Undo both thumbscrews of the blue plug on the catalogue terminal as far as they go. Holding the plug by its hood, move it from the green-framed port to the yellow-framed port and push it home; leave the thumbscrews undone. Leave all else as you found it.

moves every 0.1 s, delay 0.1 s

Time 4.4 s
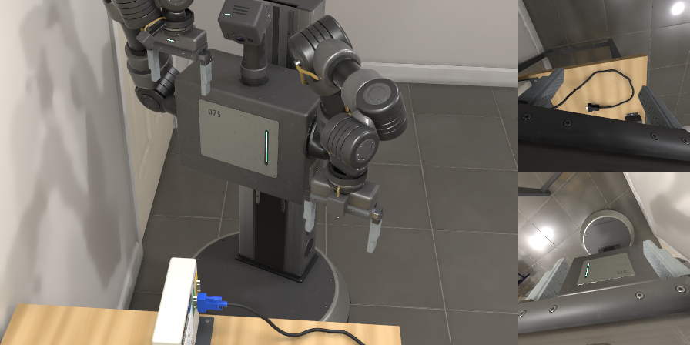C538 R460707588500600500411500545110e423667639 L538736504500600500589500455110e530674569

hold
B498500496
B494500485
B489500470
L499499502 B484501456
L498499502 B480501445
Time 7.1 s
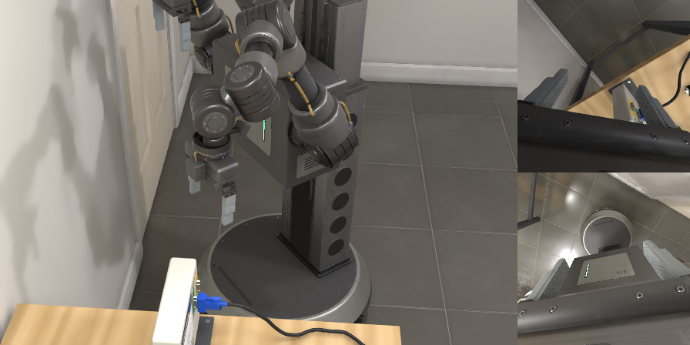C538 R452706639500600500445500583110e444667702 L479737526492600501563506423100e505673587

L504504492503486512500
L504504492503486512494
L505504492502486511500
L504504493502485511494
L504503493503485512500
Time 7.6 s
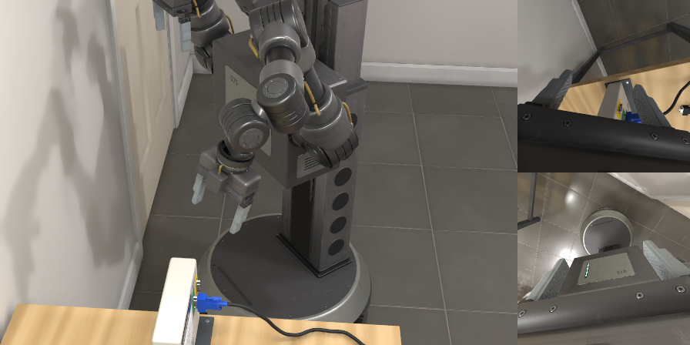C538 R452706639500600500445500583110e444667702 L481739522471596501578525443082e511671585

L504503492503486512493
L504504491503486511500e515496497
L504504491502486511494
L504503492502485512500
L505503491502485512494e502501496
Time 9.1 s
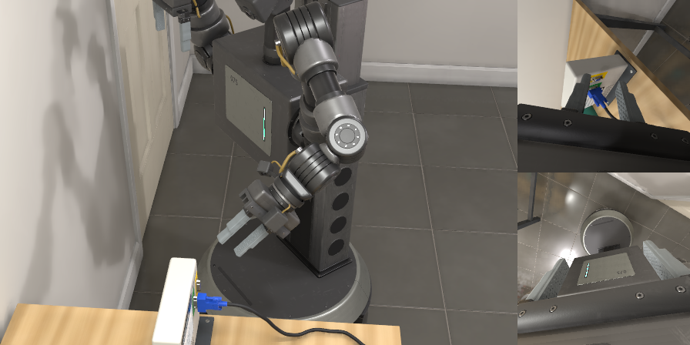C538 R452707639500600500445500583110e444667702 L487745507427561469560579513038e523670577

L504504489503486511500
L503504489503486512500
L503505489503485512500
L502505489502485511500
L501505489502486511500
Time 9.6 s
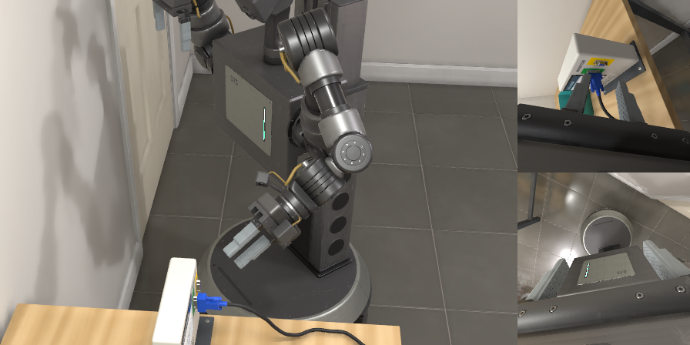C538 R452706639500600500445500583110e444667702 L489748500426547452536588531038e524672573

L500505489502486512500
L499505489503486512500
L497505491503486511500
L496503493502488509500e490504497
L496502496501491507500
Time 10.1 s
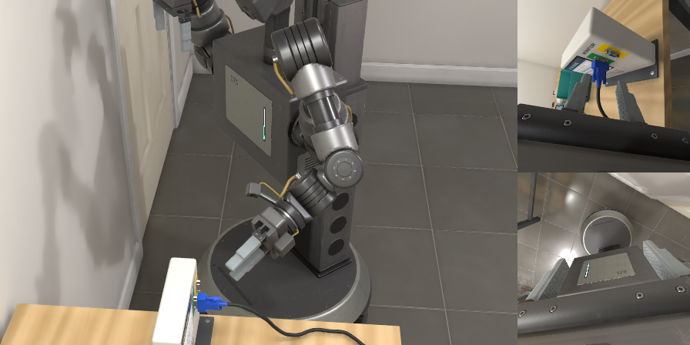C538 R452706639500600500445500583110e444667702 L488750495432535436508591541038e520674569

L498501498501494504500
hold
hold
L500500500
L500501498499499500500
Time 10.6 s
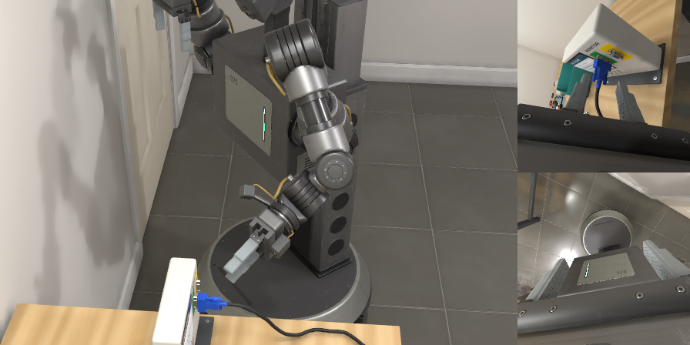C538 R452706639500600500445500583110e444667702 L487750495434534432503590542038e518675569

L495504492498495498500
L490507487497490495500
L488508484496487494500
L490508482496486494500
L492507480496486494500
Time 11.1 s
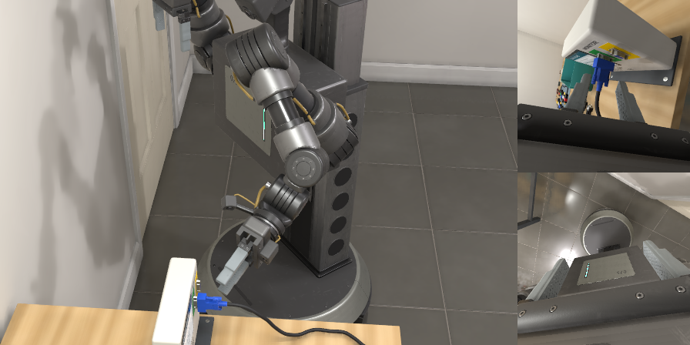C538 R451707639500600500445500583110e444667702 L483754488450534421503592538038e493684577

L493507481495487495500
L495509490496491497500
L498511496
L500512489
L500516477e499513480
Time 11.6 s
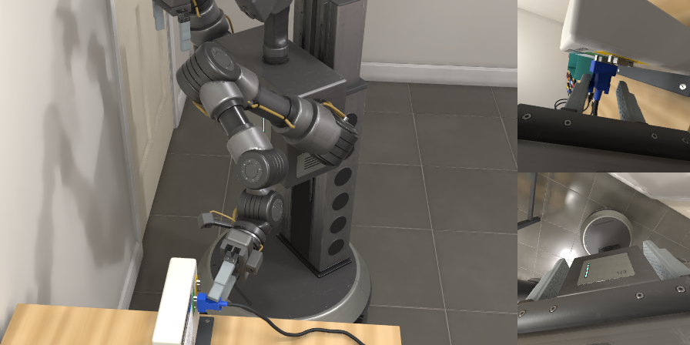C538 R452706640500600499445500583110e444667702 L481757482461531413502595532040e475698582

L499520468e501514475
L498517469
L499503479
L500489490
L501482505
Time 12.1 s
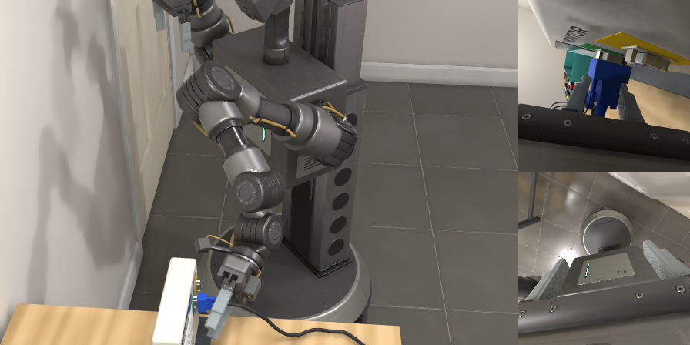C538 R452707639500600500445500583110e444668702 L480759469462533414503594535039e476701574

L502485519
L502482527
L502483528e503483522
L501492519
L500502506
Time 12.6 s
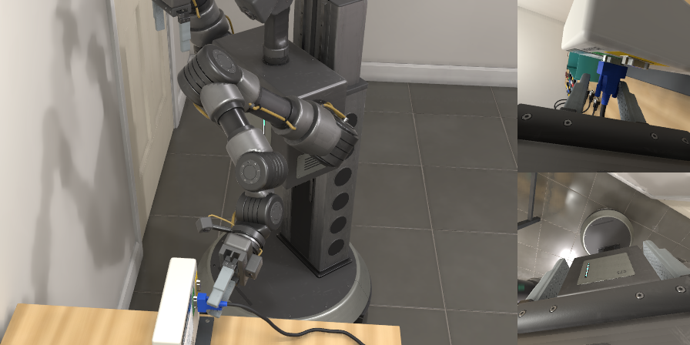C538 R452706639500600500445500583110e444667702 L481755480462533414503594534039e476696583

L499511482
L498517462
L498510468
L500498488
L501488509
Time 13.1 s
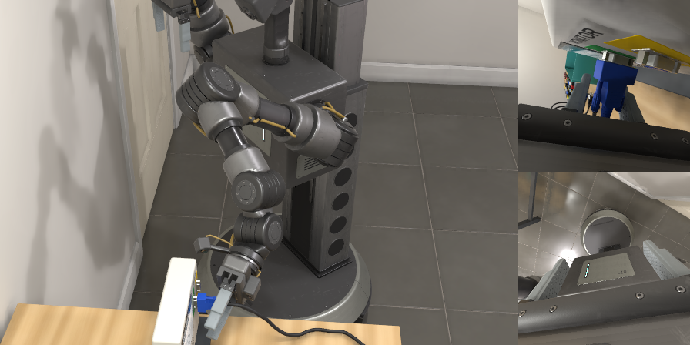C538 R452707639500600500445500583110e444667702 L480760468462533414503594535039e476701574

L502486522e503487517
L502485527e504483522
L502486525
L501489516
hold
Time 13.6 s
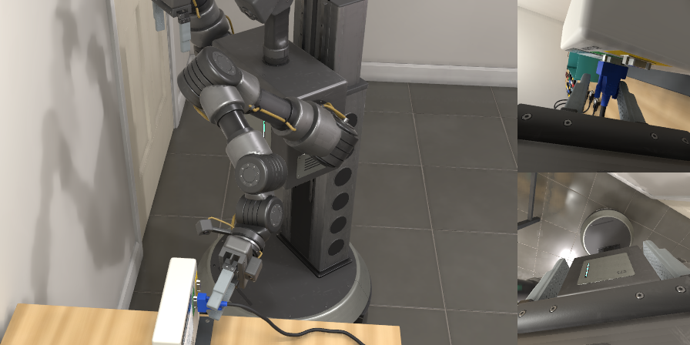C538 R452707639500600500445500583110e444667702 L481756479462533413503594534040e476696583

hold
hold
L501502508
L500509511
L496514500
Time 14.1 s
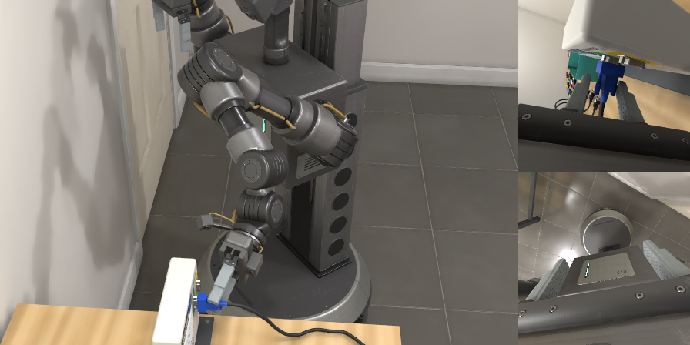C538 R452706639500600500445500583110e444667702 L481756482462532413502594534038e475697584

L492515481
L489517471
L489516472e495517483
L492512483
hold
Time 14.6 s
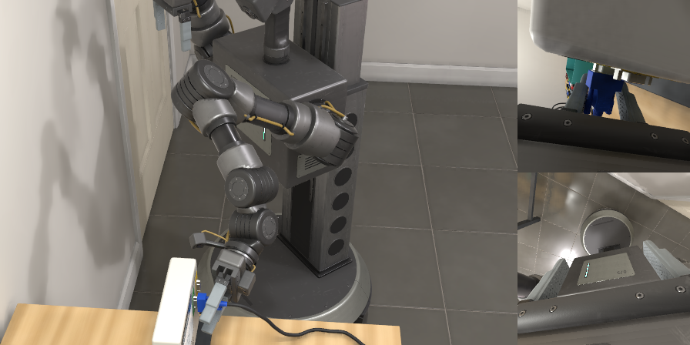C538 R452706640500600500445500583110e444667702 L477761471462531413502594533039e472704577

hold
hold
L499502497
L500498498
L505495507504500500500
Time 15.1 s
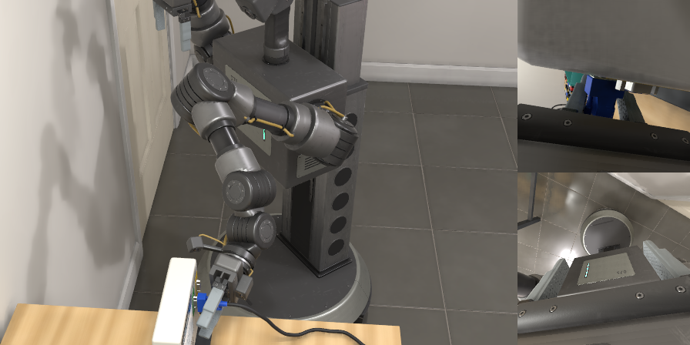C538 R452707639500600500445500583110e444667702 L476761470462532413503594534038e472704577

L510493519509500499500
L512491524514500499500
L509492523517501499500
L504496515519502500500
L501500506520502500500e524481493
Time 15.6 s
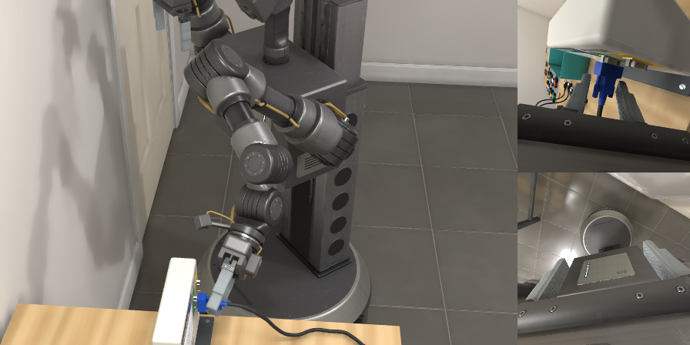C538 R452706639500600500445500583110e444667702 L481757480461553425504583556038e481691581

L500502501520502499500e523485488
L499502501520501499500
L498501502520501500500
L497501502519501500500
L497501502519501500500
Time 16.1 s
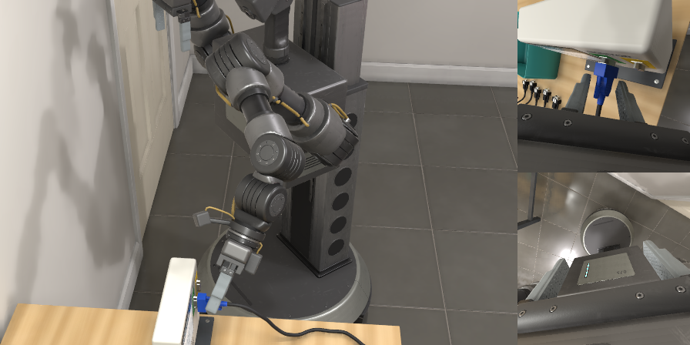C538 R452706639500600500445500583110e444667702 L480758481460577450506557582038e493686573

L498501502519501500500
L498501502519501501500
L497500502520501501494
L497500502520501500500
L497501502519500500487
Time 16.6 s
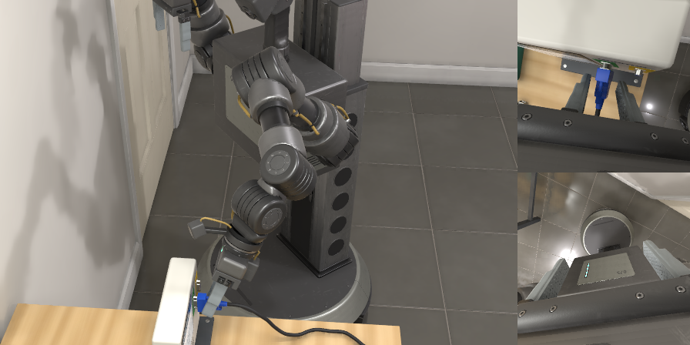C538 R452706639500600500445500583110e444667702 L479758482460590481507524597038e507687558

L497501502519500501500
L498499502518500501500
L500499500511500500500
hold
hold
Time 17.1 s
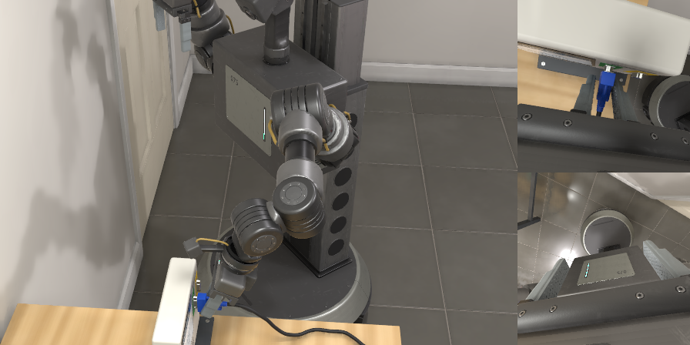C538 R452706639500600500445500583110e444667702 L478759482460592503507500600025e520693544

L498499502500500501475
hold
hold
hold
hold
hold
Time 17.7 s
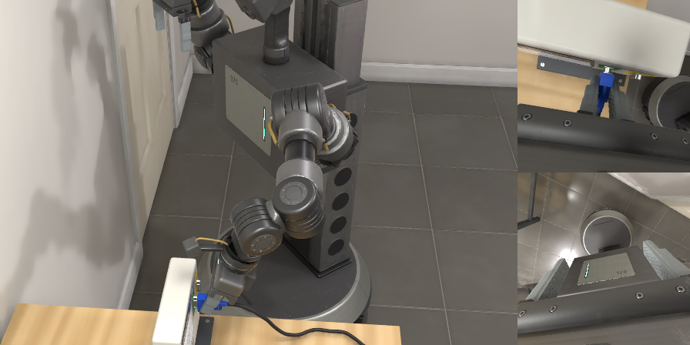C538 R452706639500600500445500583110e444667702 L478758483459591503507500600015e520693544

L503500500
L506500499
L508500499
L510500499
L510500499
hold
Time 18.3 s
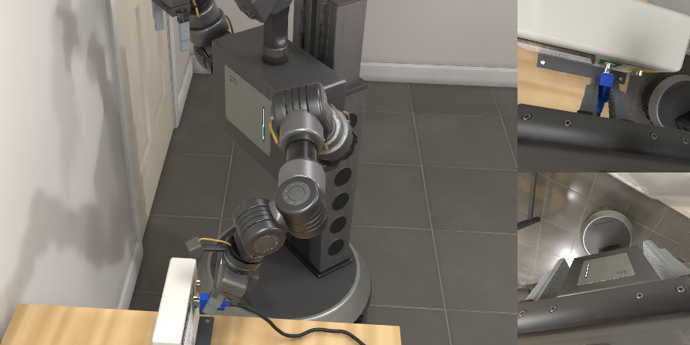C538 R452706639500600500445500583110e444667702 L480758482459591503507500600015e522693544

L498500501
L498499501
hold
hold
L501500503
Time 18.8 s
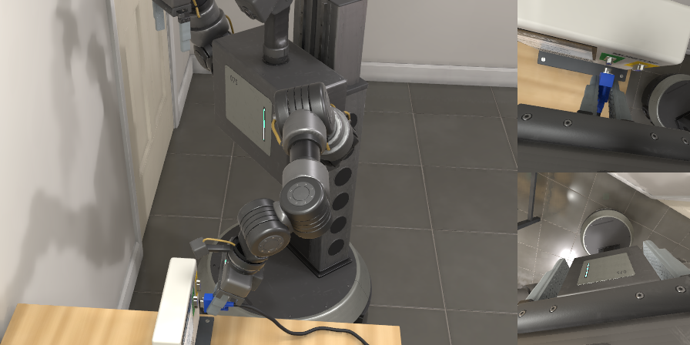C538 R452706639500600500445500583110e444667702 L481758483459591503507500600015e522693544

L502499507
L503499514
L502499520e491485519
L501499520
L500499517
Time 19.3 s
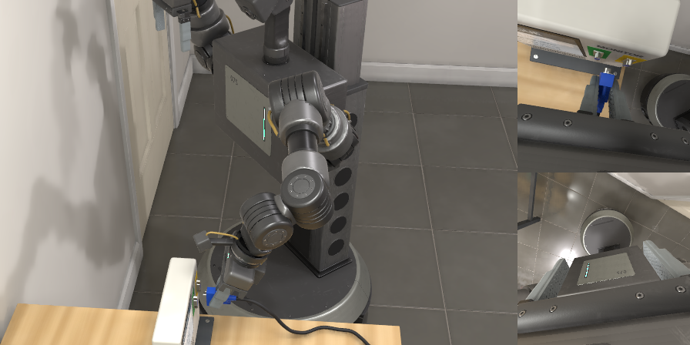C538 R452706639500600500445500583110e444667702 L481758489459591503507500600015e518687551

L498500511
L496500504
L496500501
L496500500
L495500501
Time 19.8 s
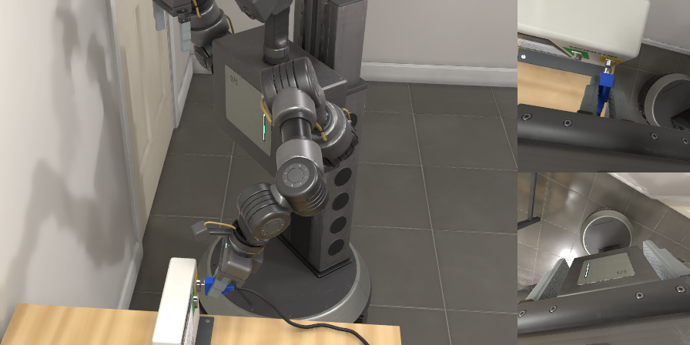C538 R452706639500600500445500583110e444667702 L480758493459591503507500600015e516686554

L494500501
L494500501
L494499500
L495500501
L495500501500500500500
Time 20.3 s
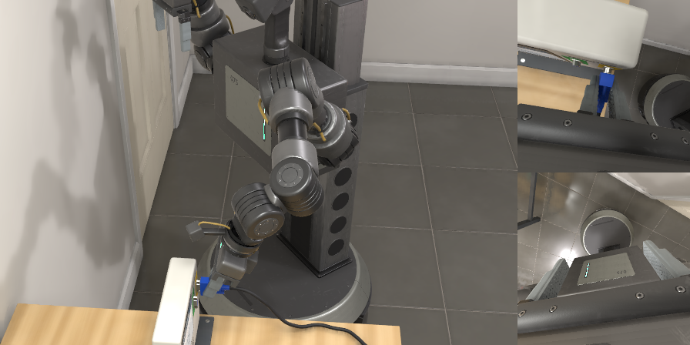C538 R452706639500600500445500583110e444667702 L478758493460591503507500600015e515686554

L498500500
L501500500
hold
L502500500
hold
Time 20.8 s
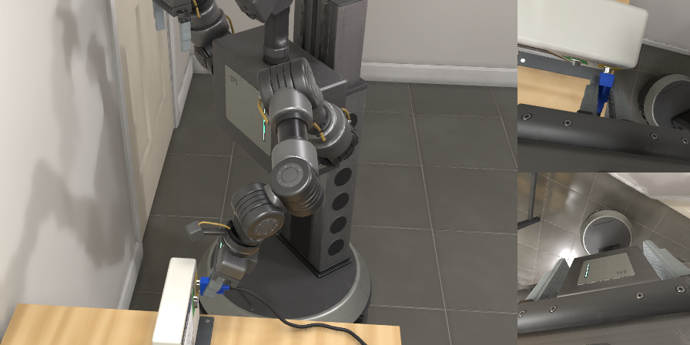C538 R452706639500600500445500583110e444667702 L478758493459591503507500600015e515686554

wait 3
L501499500500500500520
hold
hold
L501500500
hold
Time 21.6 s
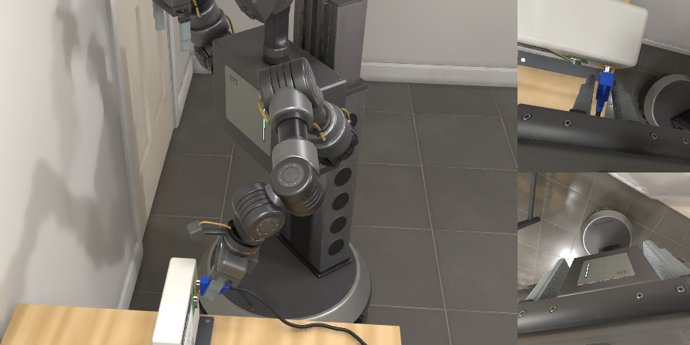C538 R452706639500600500445500583110e444667702 L479758493459591503507500600035e515686554

hold
L501497501500501500520
L504490500
L508481499500500500533
L514472499
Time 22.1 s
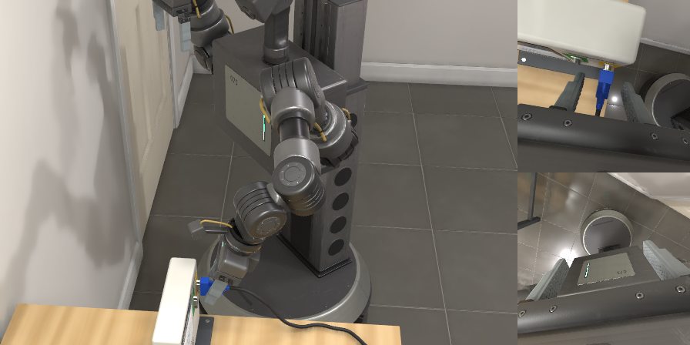C538 R452707639500600500445500583110e444667702 L480755493460591503508500600062e518685554

L520466500500500500540
L526462499500500500528e539491500
L529462498e546492500
L530469498e542495499
L524479498
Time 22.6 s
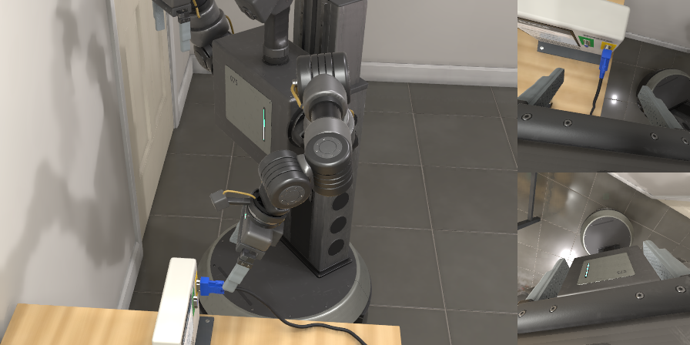C538 R452706639500600500445500583110e444667702 L492737492459591503507500600110e538681554

L513490499
hold
hold
hold
hold
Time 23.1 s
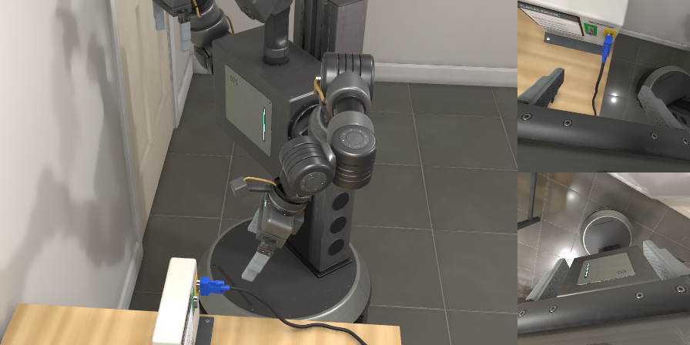C538 R452706639500600500445500583110e444667702 L497733491460591503507500600110e541681553

hold
hold
hold
L500499500
hold
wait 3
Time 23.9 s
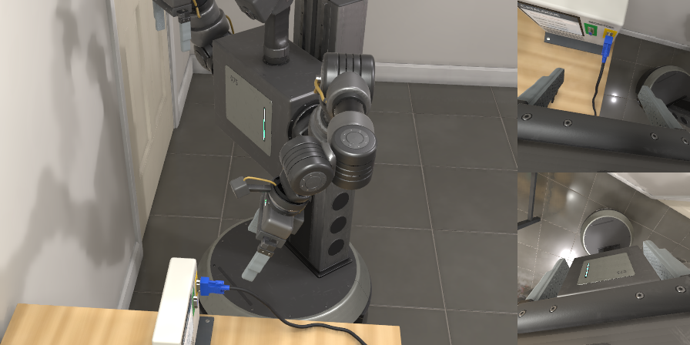C538 R452706639500600500445500583110e444667702 L497733491460591503507500600110e542681553

hold
hold
hold
hold
hold
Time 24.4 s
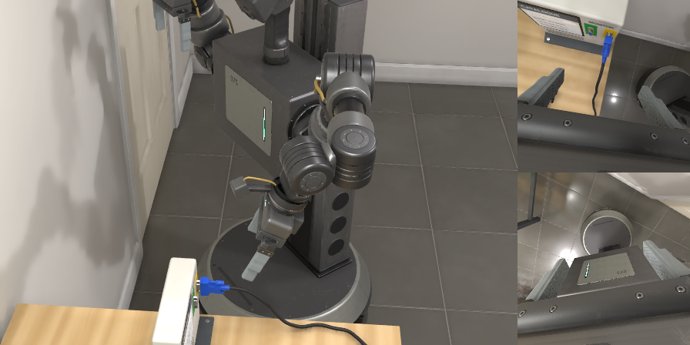C538 R452706639500600500445500583110e444667702 L497733491460591503507500600110e542681553

done
